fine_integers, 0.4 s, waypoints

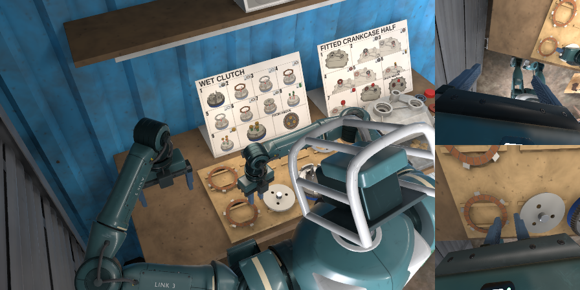R 403 36 65, 1 -1 -100, 19 -98 2, 27. L 336 320 338, 0 -1 -100, 0 -100 1, 110. Base. Camera -271 389 1126, 65 -23 -73, -39 -92 -6
40295,3634,6482,31121,2971,86,2743,33615,31966,33769,31344,4,59,11000,0,0,0

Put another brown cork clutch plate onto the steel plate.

40316,4343,5981,31195,2915,135,2743,33625,31870,33788,31411,13,15,11000,-77,-11,-4
